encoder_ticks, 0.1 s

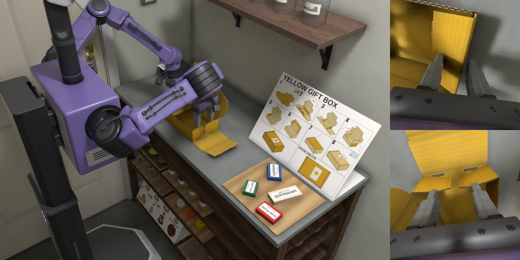R joints 124 19 44 97 -37 -63 -21, 501 -80 73, 1 8 -100, -100 -2 -1, 55. L joints 124 27 42 102 -39 -54 63, 502 98 67, 4 -23 -97, -1 97 -23, 40. Torso joints 729. Base. Camera -228 -1040 980, 46 64 -62, 82 -58 1
3458,2268,2549,3157,1627,1334,1808,55,3458,2360,2529,3207,1599,1436,2768,40,729,0,0,2048

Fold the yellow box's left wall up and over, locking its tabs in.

3437,2265,2545,3142,1624,1337,1798,56,3492,2252,2484,3192,1547,1448,2858,40,728,0,0,2048
